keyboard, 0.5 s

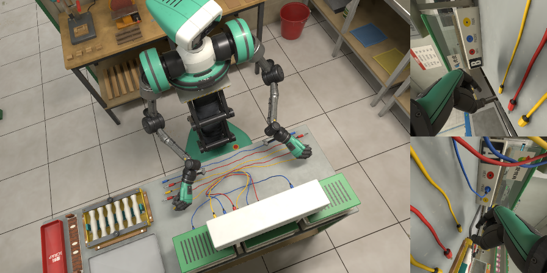R -306 1313 310, -77 53 -36, 42 -1 -91, 8, tips 15 31 125, 16 63 126, 6 44 74, -10 40 66, -21 39 60. L 347 1303 556, 84 52 16, -20 2 98, 8, tips 15 -30 125, 16 -63 125, 6 -44 74, -10 -40 66, -21 -39 60. Base. Camera 1370, -11 88 45, 99 12 0

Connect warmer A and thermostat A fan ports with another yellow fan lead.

R> a3 f5 w1 e5 L> d7 f15 w5 q5 x1
